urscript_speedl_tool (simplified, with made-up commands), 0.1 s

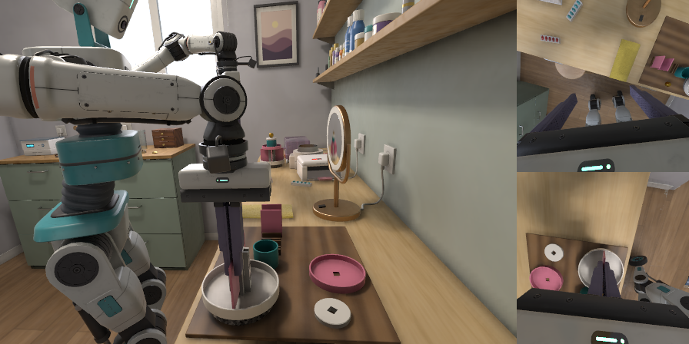R -53 254 380, 0 100 0, -99 0 10, 3. L -95 70 928, 0 100 0, 33 0 -95, 128. Base. Camera 361, -1 25 97, 100 5 0

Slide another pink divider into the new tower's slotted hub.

right: speedl(in_tool([0.002, 0.002, 0.026, 0.00, 0.00, 0.00]), a=5)
right: rq_move(248)
left: speedl(in_tool([0.000, 0.000, 0.000, 0.00, 0.00, 0.00]), a=5)
left: rq_move(0)
set_base([0.000, 0.000, 0.00])
